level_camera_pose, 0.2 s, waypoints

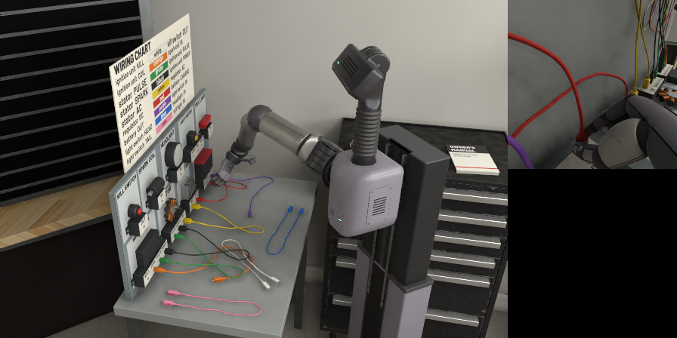R -158 1067 1787, -63 70 33, -17 30 -94, 3, tips 13 27 104, 13 48 105, 5 38 52, -8 36 47. Base. Camera 1122, 0 49 87, 100 1 0
R460767697437570533483530406003t500500500i500500500m500500500r500500500 B500500500

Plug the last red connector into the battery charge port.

R459767697437570534483529406000t501507498i501491497
